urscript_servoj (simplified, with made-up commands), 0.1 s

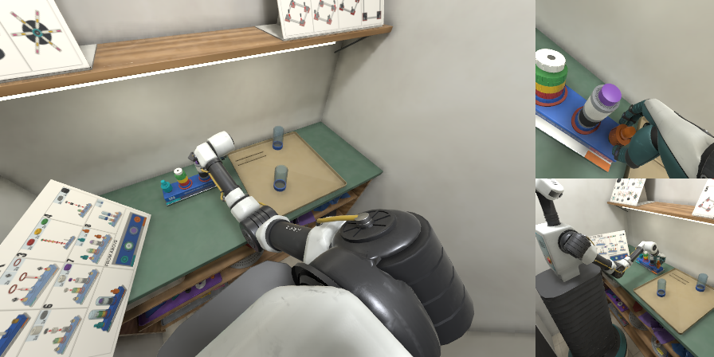R joints 35 -3 72 -8 -71 9, 629 -221 77, -1 0 -100, 99 -14 -1, 37, tips 15 21 125, 24 73 126, 7 73 126, -10 41 63, -22 40 56. Torso joints 392. Base. Head -38 50. Camera 59 -50 669, 49 -39 -77, -62 -79 1
servoj([0.6175, -0.0525, 1.2635, -0.1480, -1.2365, 0.1530])
rq_move(156)
set_thumb([0.015, 0.021, 0.125])
set_index([0.024, 0.073, 0.126])
set_middle([0.007, 0.073, 0.126])
set_ring([-0.010, 0.041, 0.063])
set_little([-0.022, 0.040, 0.056])
set_torso([0.392])
set_base([0.000, 0.000, 0.0000])
set_head([-0.6641, 0.8724])

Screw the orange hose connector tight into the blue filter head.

servoj([0.6616, 0.0630, 1.2544, 0.2869, -1.3024, -0.3732])
rq_move(157)
set_thumb([0.015, 0.020, 0.124])
set_index([0.023, 0.072, 0.125])
set_ring([-0.010, 0.041, 0.064])
set_little([-0.022, 0.040, 0.057])
set_base([0.000, 0.000, 0.0004])
